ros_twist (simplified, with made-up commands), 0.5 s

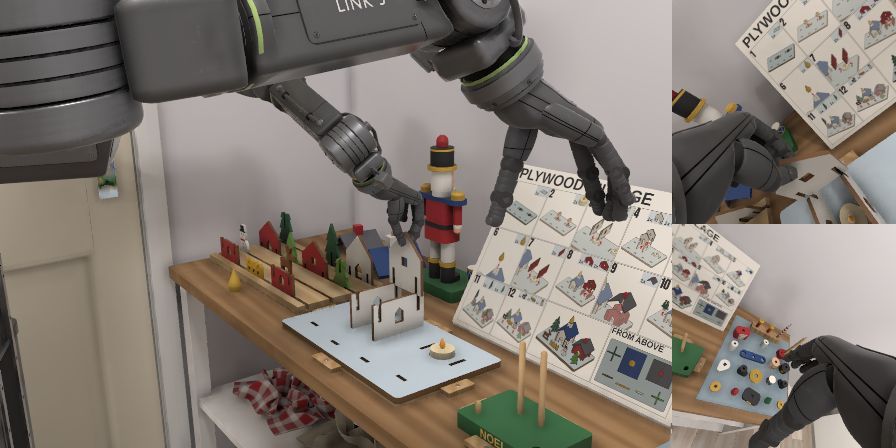R 501 -401 1117, 0 0 -100, 100 0 0, 81, tips 13 -10 103, 18 89 104, 3 90 105, -11 90 102, -24 88 86. L 547 167 923, 4 3 -100, -92 -38 -5, 1, tips 12 -33 104, 19 -46 105, 5 -47 105, -8 -36 47, -19 -35 42. Base. Camera 203 -954 1280, 19 94 -27, 98 -21 -4

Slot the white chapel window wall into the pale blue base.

right_twist: {linear: {x: 0.000, y: 0.000, z: 0.000}, angular: {x: 0.00, y: 0.00, z: 0.00}}
right_gripper: {position: 0.081}
right_thumb: {thumb_x: 0.000, thumb_y: 0.000, thumb_z: 0.000}
right_index: {index_x: 0.000, index_y: 0.000, index_z: 0.000}
right_middle: {middle_x: 0.000, middle_y: 0.000, middle_z: 0.000}
right_ring: {ring_x: 0.000, ring_y: 0.000, ring_z: 0.000}
right_little: {little_x: 0.000, little_y: 0.000, little_z: 0.000}
left_twist: {linear: {x: 0.000, y: -0.001, z: -0.006}, angular: {x: 0.00, y: 0.00, z: 0.00}}
left_gripper: {position: 0.000}
left_thumb: {thumb_x: 0.000, thumb_y: 0.000, thumb_z: 0.000}
left_index: {index_x: 0.000, index_y: 0.000, index_z: 0.000}
left_middle: {middle_x: 0.000, middle_y: 0.000, middle_z: 0.000}
left_ring: {ring_x: 0.000, ring_y: 0.000, ring_z: 0.000}
left_little: {little_x: 0.000, little_y: 0.000, little_z: 0.000}
cmd_vel: {linear: {x: 0.000, y: 0.000}, angular: {z: 0.000}}
